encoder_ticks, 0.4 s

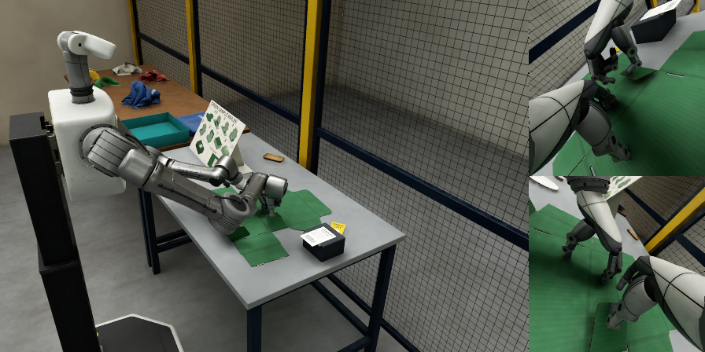R joints 49 23 -59 71 64 -42 -16, 703 -1 44, 4 7 -100, 46 88 8, 16, tips 16 29 122, 18 74 123, 7 47 81, -11 44 72. L joints 27 21 -45 88 20 -57 31, 648 81 17, -2 -7 -100, -92 38 -1, 85, tips 10 0 134, 25 -101 136, 6 -101 133, -11 -103 131. Torso joints 822. Base. Camera -28 -1387 1063, 39 79 -48, 90 -44 2
2604,2305,1379,2860,2782,1569,1860,16,16,29,122,18,74,123,7,47,81,-11,44,72,2358,2290,1540,3050,2272,1401,2400,85,10,0,134,25,-101,136,6,-101,133,-11,-103,131,822,0,0,2048

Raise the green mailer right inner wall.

2560,2445,1416,3063,2770,1510,1926,18,16,27,122,18,74,123,6,47,81,-11,44,71,2351,2288,1537,3030,2277,1423,2393,84,10,-1,134,25,-101,136,7,-101,136,-11,-102,131,821,0,0,2048
